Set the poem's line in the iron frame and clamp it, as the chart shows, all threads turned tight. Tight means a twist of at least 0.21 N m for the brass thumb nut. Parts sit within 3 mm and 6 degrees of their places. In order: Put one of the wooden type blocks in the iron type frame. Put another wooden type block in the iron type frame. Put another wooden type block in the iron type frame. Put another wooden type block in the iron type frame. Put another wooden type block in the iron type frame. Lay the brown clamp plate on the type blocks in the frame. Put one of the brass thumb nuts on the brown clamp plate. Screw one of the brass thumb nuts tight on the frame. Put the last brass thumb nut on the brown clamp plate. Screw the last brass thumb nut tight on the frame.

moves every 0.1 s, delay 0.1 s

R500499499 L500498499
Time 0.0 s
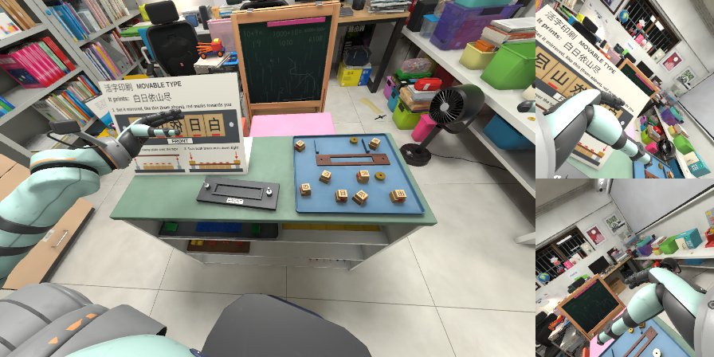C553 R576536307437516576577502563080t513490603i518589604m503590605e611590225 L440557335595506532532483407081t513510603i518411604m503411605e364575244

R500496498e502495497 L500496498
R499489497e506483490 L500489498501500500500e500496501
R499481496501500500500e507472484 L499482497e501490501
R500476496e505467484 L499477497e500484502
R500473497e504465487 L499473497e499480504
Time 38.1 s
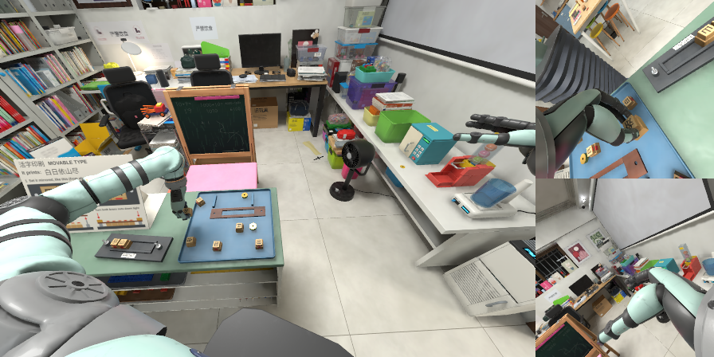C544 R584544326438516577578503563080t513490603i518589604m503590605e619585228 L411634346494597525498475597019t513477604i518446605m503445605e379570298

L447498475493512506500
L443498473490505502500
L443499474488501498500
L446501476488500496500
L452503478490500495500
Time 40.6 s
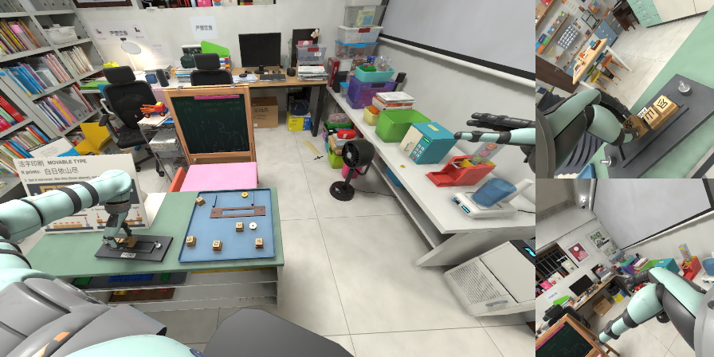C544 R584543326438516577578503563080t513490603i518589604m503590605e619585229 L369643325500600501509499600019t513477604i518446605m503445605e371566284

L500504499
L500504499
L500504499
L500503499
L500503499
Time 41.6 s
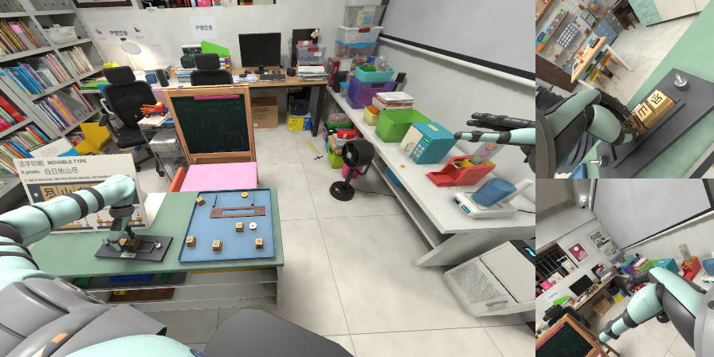C544 R584543326438516577578503563080t513490603i518589604m503590605e619585229 L368649325500600501508499600019t513477604i518446605m503445605e372571285

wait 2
Lm501503499
L500500499t501495499i500503499m500501500
Lt500501500i500499500m499500500
L500499499i500499500m500499500
Lt500502500i500498500m500498500
L500498499t500502500i500498500m500497500
Lt500504500i500496500m500496500
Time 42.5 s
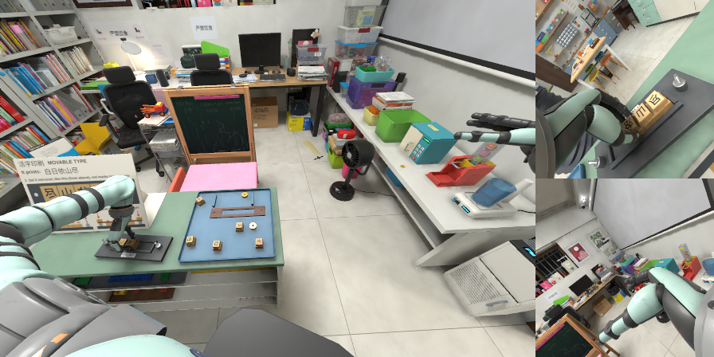C544 R584543326438516577578503563080t513490603i518589604m503590605e619585229 L368649326500600501509499600023t513479605i518444605m503444605e372571285

Lt500506500i500493500m500494500
hold
hold
L501492499t500499500i500501500m501500500
L501484499501501501500m500501500
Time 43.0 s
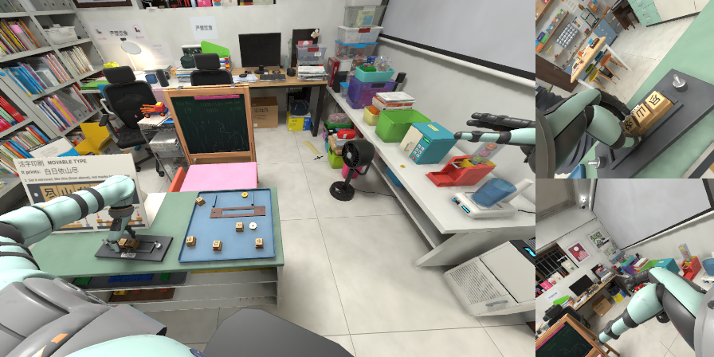C544 R584543326438516577578503563080t513490603i518589604m503590605e619585229 L368648325500600501508499600035t513485605i518437605m503437605e372570285

L505475503504503504500m500501500
L512469508509505508500
L523472517516508514500
L532480527520511517500
L538489535517514512500
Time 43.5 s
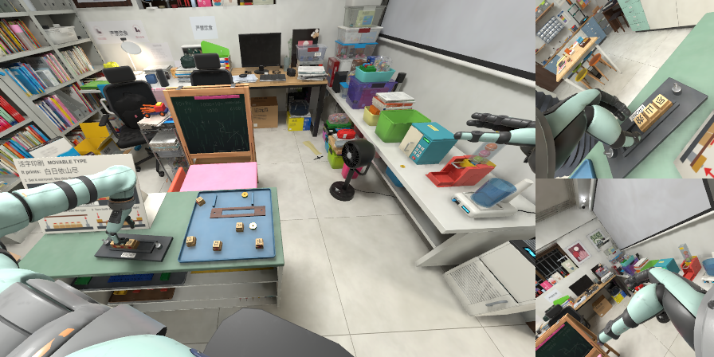C544 R584543326438516577578502563080t513490603i518589604m503590605e619585229 L375636332484597521521483596032t513483605i518439605m503438605e370558285

L541495539512516507500
L541498542506517504500
L541499543501518502500
L541499542496518499500
L539499540490517497500e539525537
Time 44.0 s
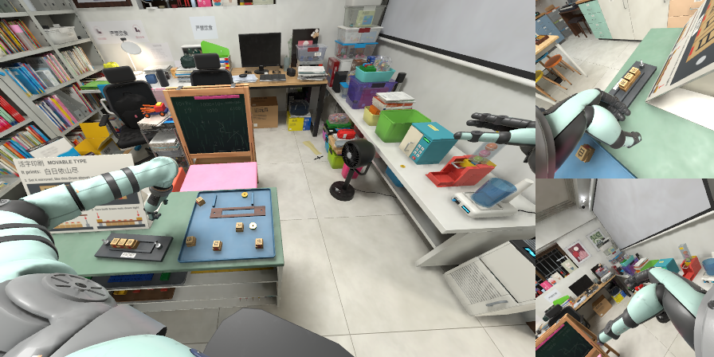C544 R584543326438516577578503562080t513490603i518589604m503590605e619585228 L397634356485591539551474582032t513483605i518439605m503438605e382573300

L534502536483514496500
L528505531478510495500e552506542
L522508525480508495500e551500537
L517509519485506496500e548501528
L511510511490504497500
